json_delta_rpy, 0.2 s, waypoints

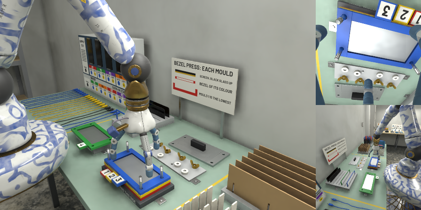R 367 -216 99, -1 1 -100, 19 98 1, 135, tips 0 -75 147, 65 37 147, -65 38 147. Base. Camera 96 -732 473, 51 78 -35, 83 -55 -2

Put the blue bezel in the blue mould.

{"arm": {"position": {"x": 10.6, "y": 30.8, "z": 11.5}, "rotation": {"roll": 0.0, "pitch": 0.0, "yaw": -5.9}, "grip": 0.79, "thumb": {"thumb_x": 0.0, "thumb_y": 12.6, "thumb_z": -0.1}, "index": {"index_x": -10.6, "index_y": -5.7, "index_z": 0.0}, "middle": {"middle_x": 10.5, "middle_y": -6.2, "middle_z": 0.0}}, "base": {"forward": 0.3, "left": 0.3, "turn_left": 0.0}}
